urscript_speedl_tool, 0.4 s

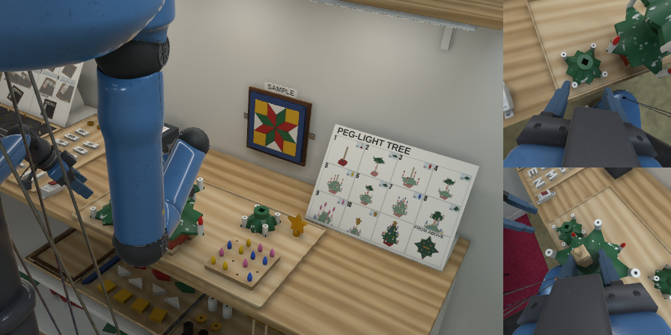R -196 772 1219, -38 74 55, 82 0 57, 42. L -435 848 1264, 52 81 28, 47 0 -88, 62. Base. Camera 989, 2 52 85, 100 -4 0

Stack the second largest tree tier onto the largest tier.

speedl(in_tool([-0.056, 0.000, 0.063, 0.00, 0.00, 0.00]), a=5) # right
rq_move(167) # right
speedl(in_tool([0.000, 0.000, 0.000, 0.00, 0.00, 0.00]), a=5) # left
rq_move(86) # left
set_base([0.000, 0.000, 0.000])
